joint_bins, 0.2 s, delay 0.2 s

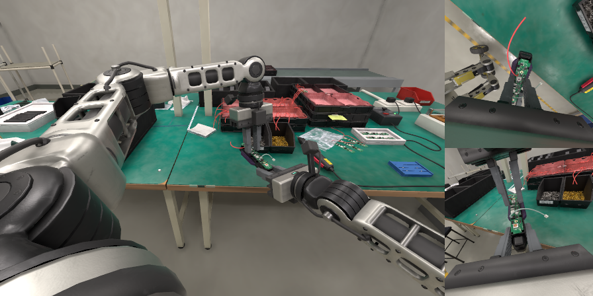R joints 70 0 -88 80 -128 21 19, 450 266 860, 26 89 -37, 96 -28 0, 27. L joints 99 61 -95 85 106 -92 98, 469 333 895, -6 -20 -98, 96 -27 0, 20. Torso joints 299. Camera 100 65 1191, 57 61 -56, 73 -68 0

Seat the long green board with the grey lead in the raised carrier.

128 128 128 128 128 128 128 0 126 129 128 129 128 131 126 0 128
